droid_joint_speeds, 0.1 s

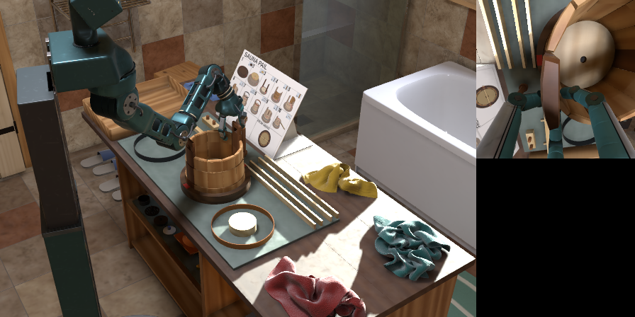R joints -43 39 83 -33 -102 -135, 478 302 999, -8 -4 -100, -96 26 7, 11, tips 0 -12 150, 15 8 152, -11 6 151. Torso joints 735. Base. Camera -20 -1516 2184, 23 79 -56, 96 -29 -1

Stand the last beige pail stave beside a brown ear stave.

[-0.01, -0.02, -0.01, 0.00, 0.01, 0.02, 1.00, 0.000, 0.000, 0.000, 0.000, 0.000, 0.000, 0.000, 0.000, 0.000, 0.000, 0.000, 0.000, 0.00]
